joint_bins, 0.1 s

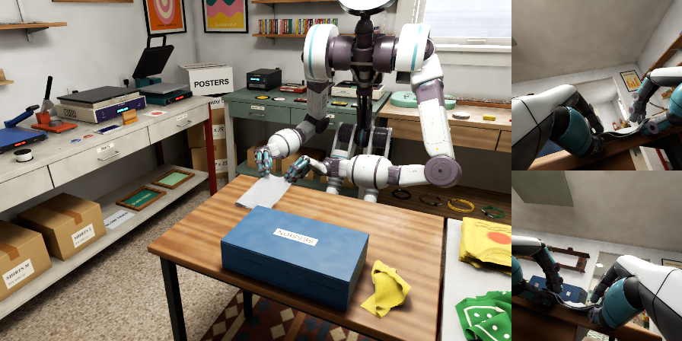R joints -13 6 22 118 131 -41 -98, 444 -289 819, 78 46 -41, 47 -1 88, 8, tips 22 41 154, 30 72 155, 6 67 155. L joints 55 24 -104 113 -77 -80 112, 443 -180 819, 78 -47 -42, -47 1 -88, 3, tips 22 -44 154, 30 -70 155, 6 -66 155. Torso joints 475. Base. Camera 1655 294 1456, -80 -42 -42, -45 89 -2

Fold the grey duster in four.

128 128 128 128 128 128 128 1 128 129 128 128 127 128 128 126 128 128 128 128 128 127 128 128 0 128 126 128 128 129 128 128 130 128 128 128 128 128
